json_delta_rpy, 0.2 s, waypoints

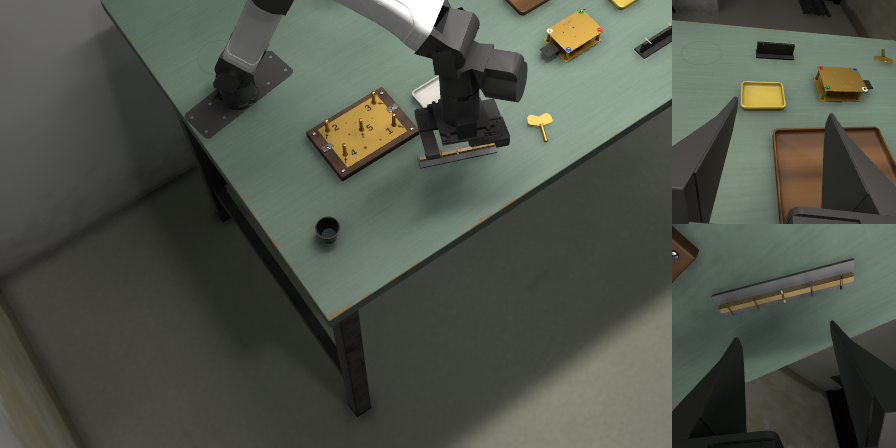R 414 -128 58, 25 -14 -96, 55 83 2, 75. L 275 341 114, 89 -30 -34, -33 -94 -3, 75. Camera 926 -737 1352, -37 26 -89, 67 74 -7

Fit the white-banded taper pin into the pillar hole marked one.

{"right": {"position": {"x": 0.6, "y": 0.2, "z": -7.4}, "rotation": {"roll": -0.4, "pitch": 0.8, "yaw": 0.7}, "grip": 0.49}}
